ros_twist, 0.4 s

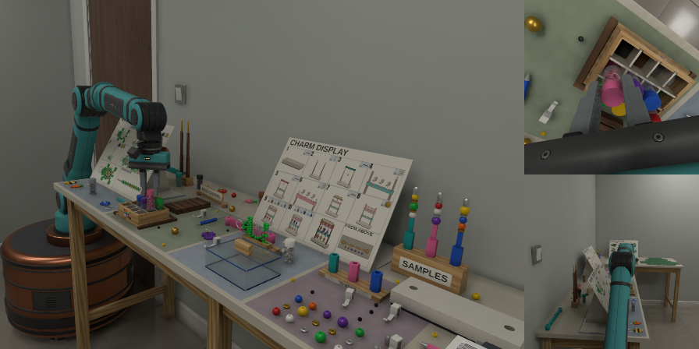R 927 -211 898, 0 0 -100, -81 -59 0, 24. Base. Camera 1850 -911 1233, -57 79 -23, 80 60 5

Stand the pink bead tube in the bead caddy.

twist: {linear: {x: 0.000, y: 0.000, z: -0.060}, angular: {x: 0.00, y: 0.00, z: 0.00}}
gripper: {position: 0.000}
cmd_vel: {linear: {x: 0.000, y: 0.000}, angular: {z: 0.000}}
